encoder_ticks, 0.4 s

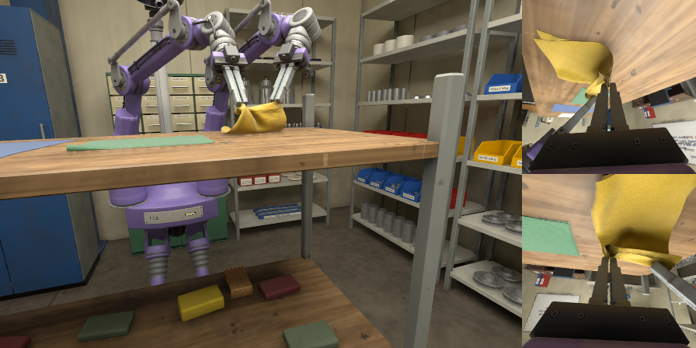R joints -43 20 66 -33 54 48, 538 185 1227, 64 7 -76, -10 99 0, 3. L joints 27 16 64 42 78 -86, 529 277 1233, 38 -49 -78, 79 61 0, 3. Torso joints 295. Camera 1154 38 1203, -93 29 -23, 30 95 -2
1564,2279,2795,1668,2661,2590,3,2354,2226,2776,2526,2939,1075,3,295

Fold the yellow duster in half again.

1549,2190,2895,1658,2673,2604,6,2360,2130,2881,2521,2940,1074,6,295
